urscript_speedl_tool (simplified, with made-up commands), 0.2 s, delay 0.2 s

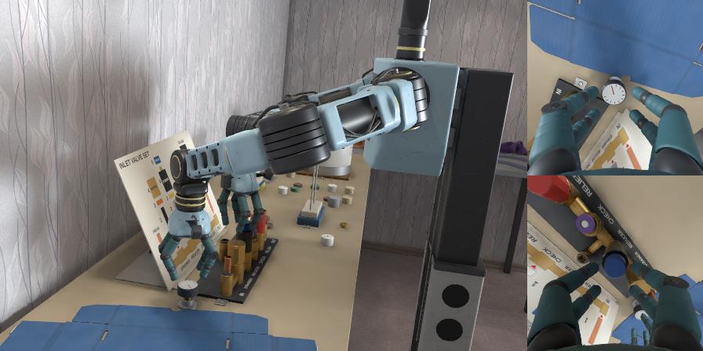R -29 416 1137, 0 100 0, 60 0 -80, 42, tips 18 -29 131, 19 29 131, -19 28 131, -19 -29 131. L -124 463 967, 0 100 0, -96 0 -29, 42, tips 19 29 131, 19 -29 131, -19 -29 131, -19 29 131. Base. Camera 1348, 2 25 97, 100 -7 0

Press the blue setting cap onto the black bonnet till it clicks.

right: speedl(in_tool([-0.002, 0.001, 0.004, 0.00, 0.00, 0.00]), a=5)
right: rq_move(161)
right: set_thumb([0.000, 0.000, 0.000])
right: set_index([0.000, 0.000, 0.000])
right: set_middle([0.000, 0.000, 0.000])
right: set_ring([0.000, 0.000, 0.000])
left: speedl(in_tool([0.000, 0.000, 0.000, 0.00, 0.00, 0.00]), a=5)
left: rq_move(158)
left: set_thumb([0.000, 0.000, 0.000])
left: set_index([0.000, 0.000, 0.000])
left: set_middle([0.000, 0.000, 0.000])
left: set_ring([0.000, 0.000, 0.000])
set_base([0.000, 0.000, 0.00])
